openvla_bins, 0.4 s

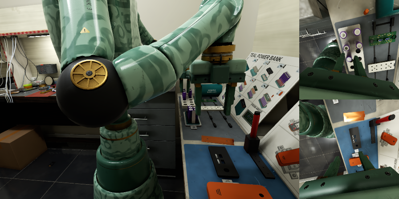R 155 25 388, 6 94 33, 99 -1 -16, 57. L 204 -54 908, 6 94 34, 84 14 -53, 28. Base. Camera 338, -6 -94 -33

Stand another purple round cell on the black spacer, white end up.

128 128 128 128 128 128 133 129 131 129 128 128 128 64 128 128 128
